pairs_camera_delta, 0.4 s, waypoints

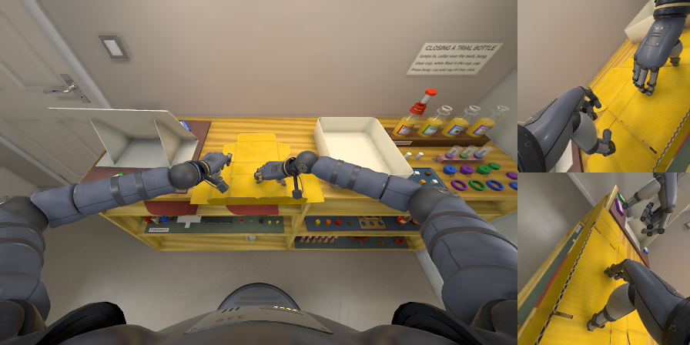R 50 43 741, 2 39 92, -99 -14 8, 96, tips 12 -10 123, 19 102 125, 4 101 125, -13 103 122, -28 101 104. L -129 0 676, 6 38 92, -40 86 -33, 29, tips 16 -17 107, 16 -77 107, 6 -44 75, -10 -40 66, -22 -39 60. Base. Head 0 52. Camera 1461, 0 -62 -78

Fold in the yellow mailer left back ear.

R: position x=+4 y=+10 z=+14 rotation rx=-0.9 ry=+0.9 rz=-0.6 grip=-2 thumb thumb_x=+3 thumb_y=+3 thumb_z=+1 index index_x=+3 index_y=+0 index_z=+0 middle middle_x=+0 middle_y=+0 middle_z=+0 ring ring_x=+0 ring_y=+0 ring_z=+0 little little_x=-1 little_y=+0 little_z=+0 | L: position x=-40 y=-36 z=+82 rotation rx=+0.0 ry=+7.1 rz=+11.9 index index_x=+0 index_y=+0 index_z=+1 middle middle_x=+0 middle_y=+0 middle_z=+0 ring ring_x=+1 ring_y=+0 ring_z=+0 little little_x=+0 little_y=+0 little_z=+0 | base forward=+0 left=+0 turn_left=+0.0 | head pan=+0.1 tilt=+0.0
